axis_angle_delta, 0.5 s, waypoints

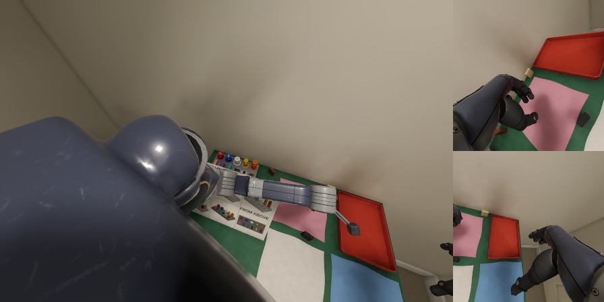R 461 -241 376, 0 0 -100, 100 0 0, 96, tips 15 -12 123, 21 106 124, 4 106 125, -13 107 122, -28 104 102. L 493 -10 181, 0 0 -100, -100 10 0, 27, tips 15 -26 125, 24 -68 125, 6 -68 125, -10 -41 66, -21 -39 60. Base. Head 52 52. Camera 80 58 802, 38 48 -79, 79 -62 0

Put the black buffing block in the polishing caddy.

right position: 0.0 0.0 0.0
left position: -5.5 -6.7 -10.7; rotation: 0.01 -0.01 1.00 18.6; gripper: 2.7; thumb: 0.0 0.0 0.0; index: 0.0 0.0 0.0; middle: 0.0 0.0 0.0; ring: 0.0 0.0 -0.1; little: 0.0 0.0 0.0
base: 0.0 0.0 0.0
